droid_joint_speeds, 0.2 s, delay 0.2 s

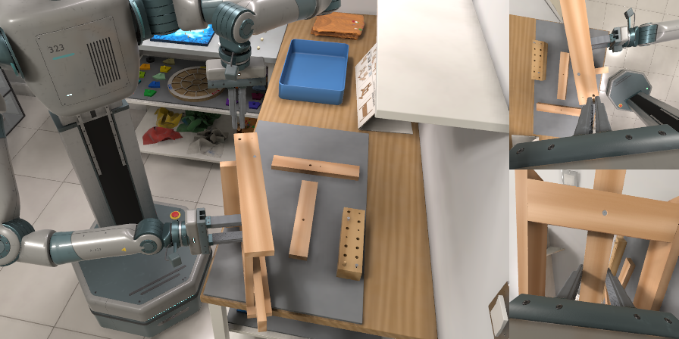R joints 38 17 -68 93 26 -3 -76, 620 193 949, 45 90 0, 0 0 -100, 50. L joints 104 54 -85 129 -74 97 49, 454 253 1144, 0 0 -100, -46 -89 0, 6. Torso joints 770. Base. Camera 1185 -159 1818, -60 37 -71, 54 84 -1

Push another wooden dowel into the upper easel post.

[0.00, 0.00, 0.00, 0.00, 0.00, 0.00, 0.00, 0.69, -0.11, 0.02, -0.04, 0.04, -0.13, -0.06, 0.01, 1.00, 0.000, 0.000, 0.000, 0.00]
